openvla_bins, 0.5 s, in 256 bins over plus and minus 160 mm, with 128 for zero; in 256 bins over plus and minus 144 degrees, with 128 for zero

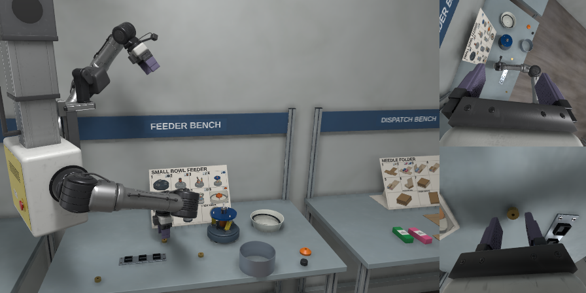R -262 407 1638, -1 96 29, 44 27 -86, 44. L -284 -325 1453, 58 75 32, 41 7 -91, 94. Base. Camera 922, 2 -96 -29

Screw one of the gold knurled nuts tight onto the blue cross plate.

128 151 135 128 128 128 120 128 128 128 128 128 128 255 128 128 128
